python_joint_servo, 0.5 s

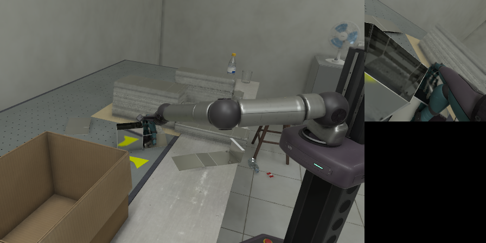R joints 19 94 -68 64 61 21 28, 442 -593 25, -1 -22 -98, -5 -97 22, 96, tips 16 -32 109, 21 125 110, 4 124 113, -13 123 110, -29 118 91. Torso joints 688. Camera 918 551 679, -45 -79 -42, -89 46 8
arm.servo_j([0.326, 1.639, -1.195, 1.120, 1.067, 0.371, 0.495])
arm.gripper.move(0.096)
arm.move_thumb(0.016, -0.032, 0.109)
arm.move_index(0.021, 0.125, 0.110)
arm.move_middle(0.004, 0.124, 0.113)
arm.move_ring(-0.013, 0.123, 0.110)
arm.move_little(-0.029, 0.118, 0.091)
torso.move(0.688)

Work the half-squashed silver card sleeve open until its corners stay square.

arm.servo_j([0.298, 1.651, -1.208, 1.146, 1.068, 0.345, 0.517])
arm.move_thumb(0.016, -0.031, 0.110)
arm.move_middle(0.004, 0.123, 0.114)
arm.move_ring(-0.013, 0.122, 0.112)
arm.move_little(-0.029, 0.117, 0.092)
